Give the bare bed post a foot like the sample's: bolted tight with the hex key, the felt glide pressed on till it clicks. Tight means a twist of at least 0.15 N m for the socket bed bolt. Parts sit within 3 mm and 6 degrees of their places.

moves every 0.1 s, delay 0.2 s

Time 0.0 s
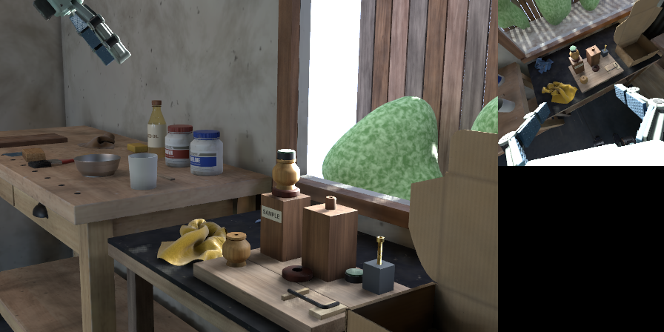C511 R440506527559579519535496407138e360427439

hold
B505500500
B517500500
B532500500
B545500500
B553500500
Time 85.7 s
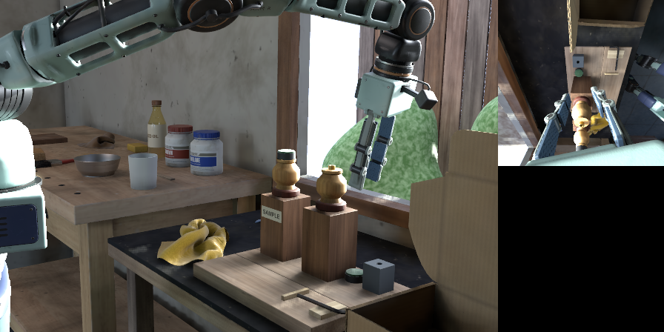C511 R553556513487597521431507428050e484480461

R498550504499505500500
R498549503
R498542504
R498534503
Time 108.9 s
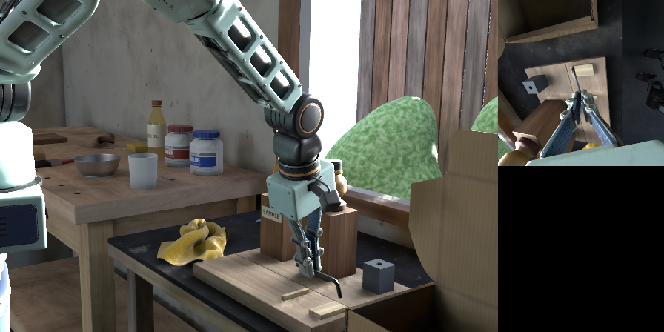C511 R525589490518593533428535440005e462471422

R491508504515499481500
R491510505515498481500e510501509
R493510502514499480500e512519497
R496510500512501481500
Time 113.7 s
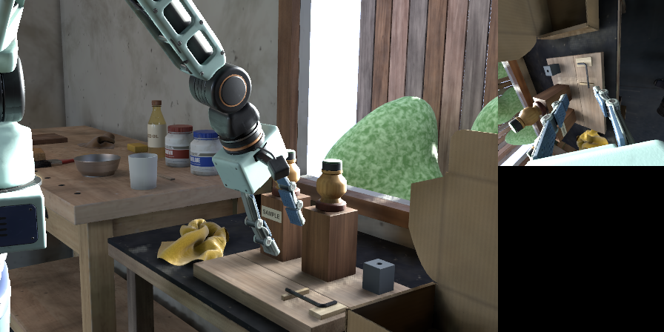C511 R513570485535585539439552441060e439452420

R499492499e493501494
Re498502497
hold
hold
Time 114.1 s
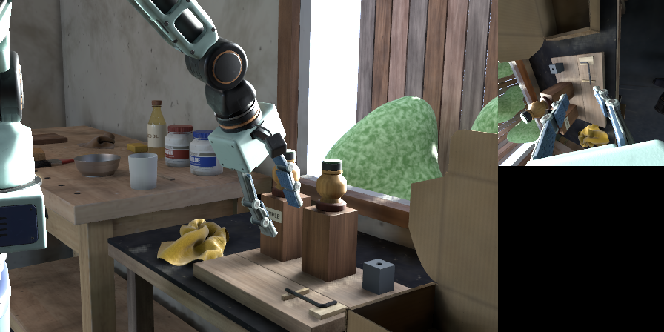C511 R512564483535585540439552441060e431450417

hold
hold
hold
hold
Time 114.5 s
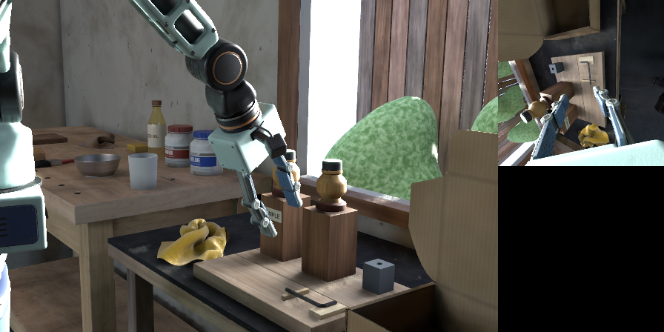C511 R512564484534585540439553441060e431451416

hold
hold
hold
hold
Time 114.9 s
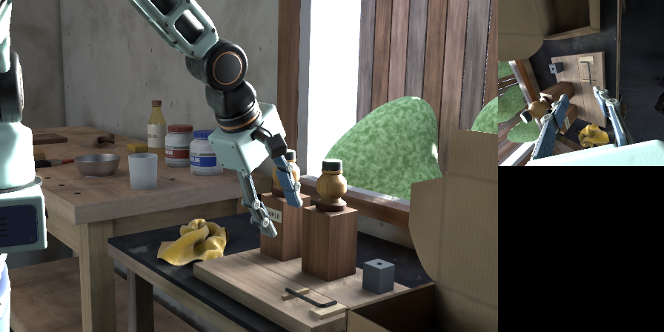C511 R512564484534585540439553441060e431451416

done
